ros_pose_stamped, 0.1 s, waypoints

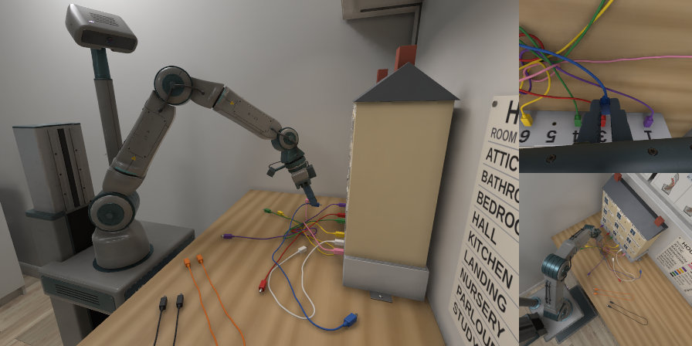R 587 286 951, 42 8 -91, -18 98 0, 11. Base. Camera 680 -521 1268, -31 91 -26, 95 32 -2
pose: {position: {x: 0.5867, y: 0.2860, z: 0.9511}, orientation: {x: -0.086, y: 0.972, z: 0.022, w: 0.217}}
gripper: {position: 0.0106}
base: {forward: 0.0000, left: 0.0000, turn_left: 0.000}

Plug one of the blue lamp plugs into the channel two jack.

pose: {position: {x: 0.6290, y: 0.3325, z: 0.9280}, orientation: {x: -0.037, y: 0.971, z: 0.010, w: 0.237}}
gripper: {position: 0.0000}
base: {forward: 0.0003, left: 0.0000, turn_left: 0.000}
